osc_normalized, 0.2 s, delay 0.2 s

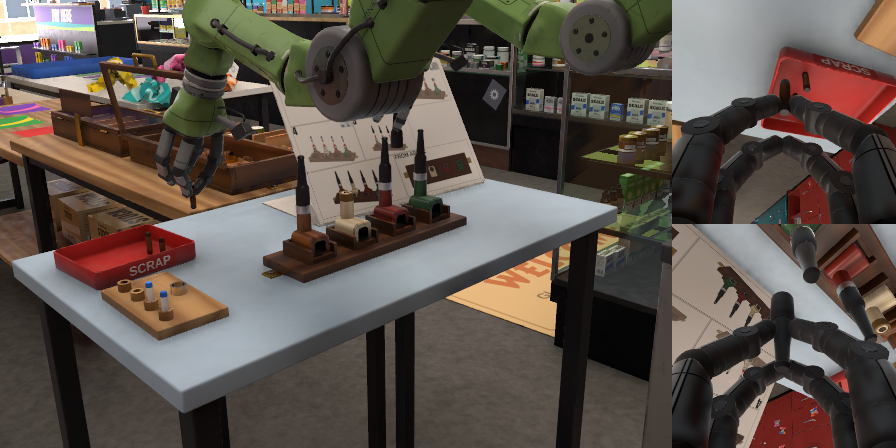R 542 -143 184, 25 24 -94, -70 71 0, 7, tips 18 -12 146, 18 11 146, -18 5 145, -18 -6 146. L 634 202 125, 34 11 -93, -32 95 0, 4, tips 18 10 146, 18 -10 146, -18 -7 146, -18 4 146. Base. Camera -317 713 401, 72 -61 -32, -66 -75 -3

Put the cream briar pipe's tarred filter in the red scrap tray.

[0.001, 0.002, 0.000, 0.000, 0.000, 0.000, 1.00, 0.000, 0.000, 0.000, 0.000, 0.000, 0.000, 0.000, 0.000, 0.000, 0.000, 0.000, 0.000, 0.083, 0.134, -0.150, 0.004, -0.006, 0.090, 1.00, 0.000, 0.000, 0.000, 0.000, 0.000, 0.000, 0.000, 0.000, 0.000, 0.000, 0.000, 0.000, 0.000, 0.000, 0.000]
